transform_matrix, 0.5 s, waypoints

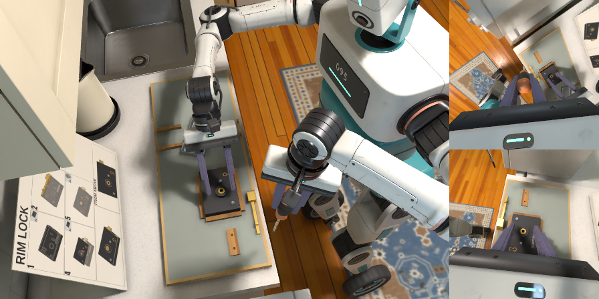R 475 30 986, 10 53 -84, 98 -19 0, 52. L 383 222 1165, 12 -12 -99, 80 -57 17, 28. Base. Camera 565 574 1932, -12 -56 -82, -94 34 -9
right matrix: 0.160 0.982 0.102 0.475 0.824 -0.190 0.534 0.030 0.543 -0.002 -0.840 0.986; gripper: 0.052
left matrix: 0.581 0.804 0.123 0.383 0.813 -0.570 -0.116 0.222 -0.023 0.167 -0.986 1.165; gripper: 0.028
base: 0.000 0.000 0.000

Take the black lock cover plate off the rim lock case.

right matrix: 0.161 0.982 0.102 0.475 0.824 -0.191 0.534 0.030 0.544 -0.002 -0.839 0.969
left matrix: 0.578 0.807 0.122 0.384 0.815 -0.567 -0.117 0.221 -0.025 0.167 -0.986 1.165; gripper: 0.000
